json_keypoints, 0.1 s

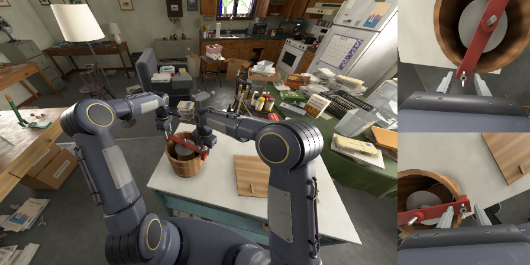R 465 92 238, 1 0 -100, -39 -92 0, 50. L 533 322 239, 0 0 -100, -100 -3 0, 50. Base. Camera 52 21 792, 68 16 -71, 23 -97 0
{"right": {"points": [464.6, 92.5, 358.3, 479.0, 124.1, 238.3, 451.4, 60.0, 238.4]}, "left": {"points": [533.1, 322.4, 358.7, 498.6, 321.2, 238.6, 568.2, 323.3, 238.7]}, "base": [0.0, 0.0, 0.000]}

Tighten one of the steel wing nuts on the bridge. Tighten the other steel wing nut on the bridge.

{"right": {"points": [470.9, 84.8, 359.7, 484.3, 116.5, 239.6, 458.5, 51.8, 239.8]}, "left": {"points": [538.4, 331.8, 359.7, 503.8, 329.6, 239.6, 573.4, 333.6, 239.7]}, "base": [0.2, 0.2, 0.000]}
